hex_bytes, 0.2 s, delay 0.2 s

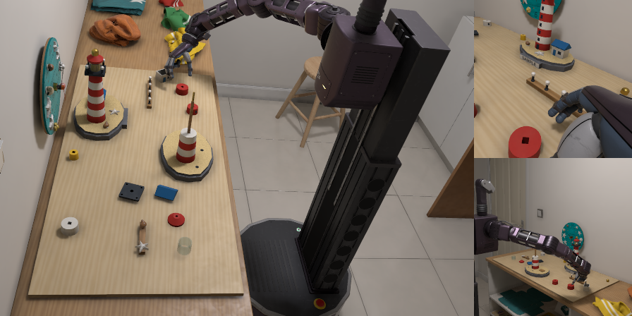R -45 962 1571, 21 87 -45, -90 0 -43, 59, tips 12 4 105, 20 75 105, 5 75 105, -8 33 56, -18 32 50. Base. Camera 1032, 11 64 76, 99 -17 0

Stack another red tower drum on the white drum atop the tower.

81B7FA85A800800800450800800800800800800800800800800800800800800800800800800
